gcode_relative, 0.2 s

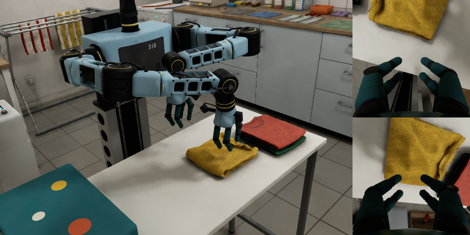R 472 65 102, -1 12 -99, -28 95 11, 36, tips 19 -26 131, 19 26 131, -19 26 131, -19 -26 131. L 268 34 120, -1 7 -100, 28 -96 -7, 37, tips 18 27 132, 19 -26 131, -19 -26 131, -19 26 131. Base. Camera 1087 -632 688, -69 55 -47, 64 76 -6

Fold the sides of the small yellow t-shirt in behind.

T1 G91 G1 X3.6 Y-12.0 Z0.4 A3.5 B1.1 C0.6 S44.3
T2 G91 G1 X8.1 Y-10.2 Z-1.7 A3.5 B1.2 C0.5 S44.0
